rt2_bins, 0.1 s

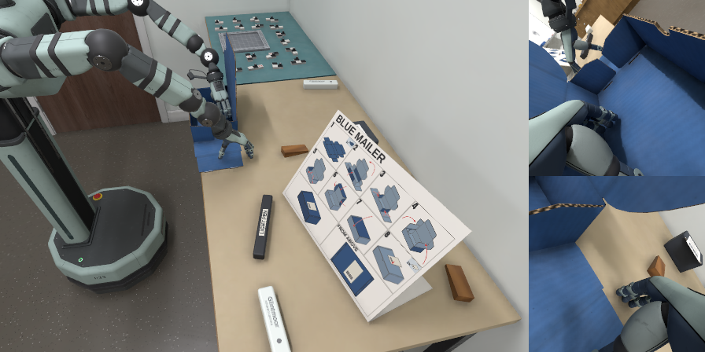R 637 -216 798, -13 -4 -99, 97 23 -13, 81, tips 13 -11 103, 18 88 105, 3 89 105, -10 90 103. L 601 45 800, 1 0 -100, -27 96 0, 81, tips 13 8 104, 17 -87 105, 4 -86 105, -11 -87 102. Base. Camera 598 -1027 1511, 12 69 -71, 99 -16 1

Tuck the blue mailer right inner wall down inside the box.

0 128 128 128 128 128 128 0 128 128 128 128 128 128 128 129 128 128 128 128 128 128 128 128 128 128 0 128 128 128 128 128 128 128 128 128 128 128 128 128 128 128
